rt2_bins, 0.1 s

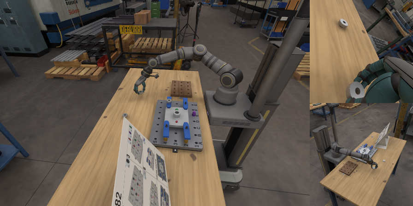R 634 16 45, 0 0 -100, 79 61 0, 25, tips 13 18 105, 20 56 105, 5 56 106. Base. Camera 417 882 633, 10 -78 -61, -99 -12 -1

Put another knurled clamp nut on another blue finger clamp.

0 118 144 132 128 128 142 221 128 128 128 128 128 128 128 128 128 128 128 128
